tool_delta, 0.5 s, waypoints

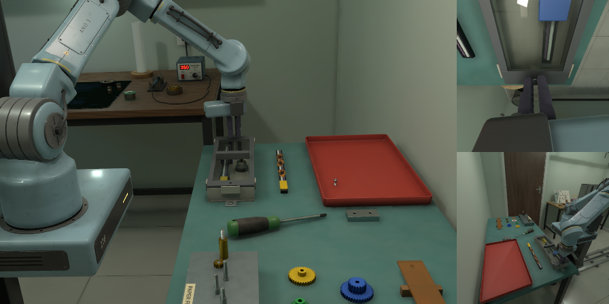R -1 443 1240, 0 100 0, -99 0 -17, 7. Base. Camera 498, -2 37 93, 100 5 0

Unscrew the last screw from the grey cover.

R497500500499500363493 B500500500
